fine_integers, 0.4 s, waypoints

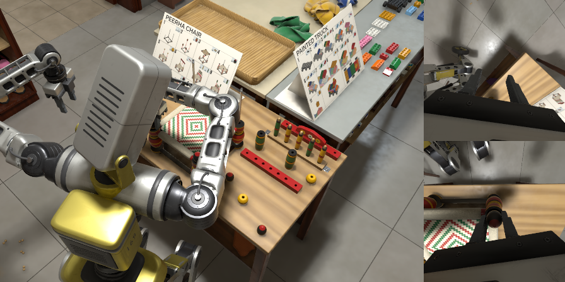R 411 92 875, 0 1 -100, 17 98 1, 31. L 349 379 942, 0 0 -100, 100 5 0, 54. Base. Camera -367 -395 1899, 59 20 -78, 32 -95 0
41122,9168,87473,2733,31277,216,3090,34935,37915,94215,21604,22767,-10,5408,0,0,0

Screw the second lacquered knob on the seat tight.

41151,9098,87486,15979,27102,129,21,34935,37903,94226,21626,22751,-14,5408,2,-4,-3
